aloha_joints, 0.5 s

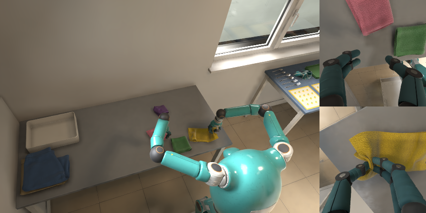R joints 92 41 -92 93 90 -69 -2, 463 -76 70, 2 1 -100, 31 95 2, 2, tips 0 -13 145, 12 6 146, -12 5 146. L joints 82 79 -77 94 -83 81 -71, 471 371 158, 0 1 -100, -24 -97 -1, 58, tips 0 38 145, 12 -37 147, -12 -37 147. Torso joints 486. Base. Camera -354 760 1567, 60 -25 -76, -32 -95 7
[1.433, 1.383, -1.347, 1.647, -1.447, 1.419, -1.243, 0.46, 0.000, 0.038, 0.145, 0.012, -0.037, 0.147, -0.012, -0.037, 0.147, 1.610, 0.723, -1.597, 1.626, 1.575, -1.213, -0.028, 0.01, 0.000, -0.013, 0.145, 0.012, 0.006, 0.146, -0.012, 0.005, 0.146, 0.486, 0.000, 0.000, 0.000]

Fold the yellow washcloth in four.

[1.432, 1.382, -1.347, 1.646, -1.446, 1.418, -1.244, 0.46, 0.000, 0.038, 0.145, 0.012, -0.037, 0.146, -0.012, -0.038, 0.147, 1.690, 0.532, -1.597, 1.420, 1.632, -1.372, -0.033, 0.00, 0.000, 0.015, 0.128, 0.012, -0.016, 0.134, -0.012, -0.017, 0.134, 0.486, 0.000, 0.000, 0.000]
